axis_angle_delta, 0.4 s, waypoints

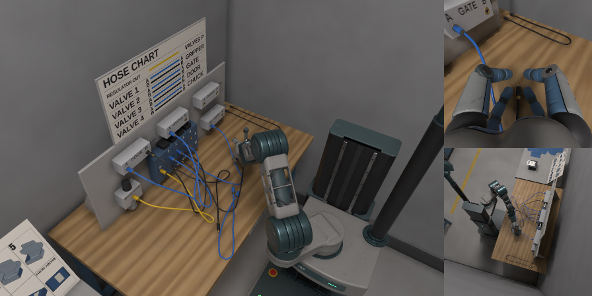R -228 -480 71, -67 -46 -59, -6 82 -57, 38, tips 0 -28 157, 28 0 158, 0 29 157, -29 0 157. Base. Camera 788 41 1146, -62 -39 -69, -54 84 1

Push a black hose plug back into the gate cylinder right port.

position: -0.1 0.1 -2.1; rotation: -0.01 0.01 -1.00 1.4; gripper: 3.8; thumb: 0.0 0.0 0.0; index: 0.0 0.0 0.0; middle: 0.0 0.0 0.0; ring: 0.0 0.0 0.0
base: 0.0 0.0 0.0
